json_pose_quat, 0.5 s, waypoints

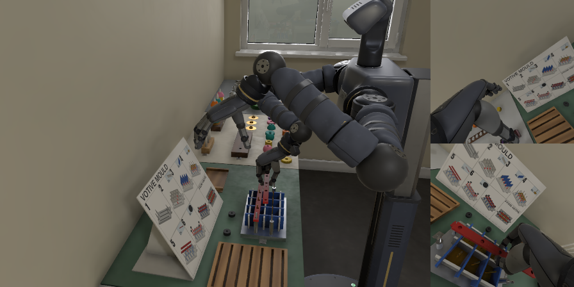R 347 75 137, 0 0 -100, 100 0 0, 6, tips 15 31 124, 16 59 126, 7 45 63, -10 43 56, -22 42 51. L 450 400 426, 0 0 -100, -100 0 0, 96, tips 15 12 123, 21 -106 124, 4 -106 125, -13 -107 122, -28 -104 102. Base. Camera 319 1250 813, 16 -90 -41, -98 -17 -1
{"right": {"position": [0.347, 0.075, 0.137], "rotation": [0.000, 0.708, 0.706, 0.000], "gripper": 0.006, "thumb": [0.015, 0.031, 0.124], "index": [0.016, 0.059, 0.126], "middle": [0.007, 0.045, 0.063], "ring": [-0.010, 0.043, 0.056], "little": [-0.022, 0.042, 0.051]}, "left": {"position": [0.450, 0.400, 0.426], "rotation": [0.000, 0.707, -0.707, 0.000], "gripper": 0.096, "thumb": [0.015, 0.012, 0.123], "index": [0.021, -0.106, 0.124], "middle": [0.004, -0.106, 0.125], "ring": [-0.013, -0.107, 0.122], "little": [-0.028, -0.104, 0.102]}, "base": [0.000, 0.000, 0.000]}

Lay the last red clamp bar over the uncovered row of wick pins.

{"right": {"position": [0.321, 0.097, 0.116], "rotation": [0.003, 0.709, 0.706, 0.000], "gripper": 0.000, "thumb": [0.016, 0.043, 0.121], "index": [0.018, 0.046, 0.121], "little": [-0.021, 0.041, 0.051]}, "left": {"position": [0.449, 0.400, 0.427]}}
